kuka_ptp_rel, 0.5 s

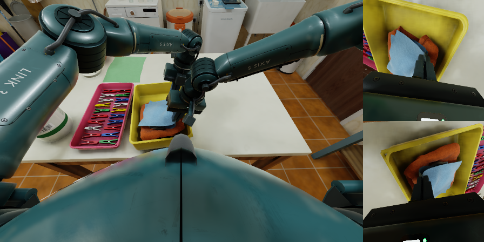R joints 106 21 -118 113 -90 43 -98, 391 20 962, 9 36 -93, -16 93 34, 3. L joints 96 -5 -120 52 -69 90 58, 516 36 952, -16 30 -94, 8 -94 -32, 3. Torso joints 439. Base. Head 0 55. Camera 101 0 1356, 57 0 -82, 0 -100 0

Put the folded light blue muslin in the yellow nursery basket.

R: PTP_REL {A1 -1.83, A2 1.91, A3 -0.99, A4 0.43, A5 -2.11, A6 -2.43, A7 -0.79}
R: GRIP(0.0)
L: PTP_REL {A1 -2.02, A2 -2.71, A3 -0.84, A4 -4.06, A5 -0.60, A6 0.81, A7 -0.86}
L: GRIP(1.3)
